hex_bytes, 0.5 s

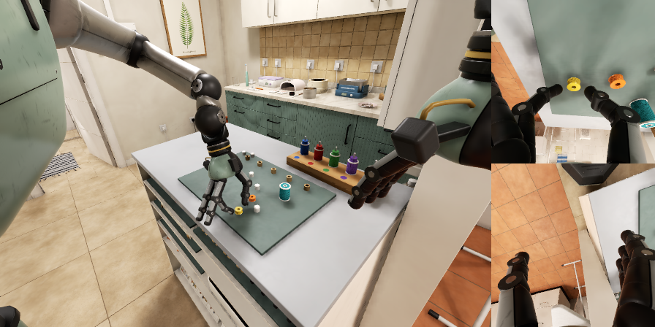R 183 177 161, 0 100 0, -44 0 90, 126, tips 0 -75 145, 23 74 147, 0 74 147, -23 74 147. L -43 387 464, 23 94 -27, 75 0 66, 31, tips 0 25 145, 23 -103 129, 0 -23 147, -23 -103 129. Base. Camera 422, -3 49 87, 100 5 0

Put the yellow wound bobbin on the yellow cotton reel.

80080080080080080000080080080080080080080080080080080080082080484E800800800F9F8007CC8018008008008008487F6800800800800800800
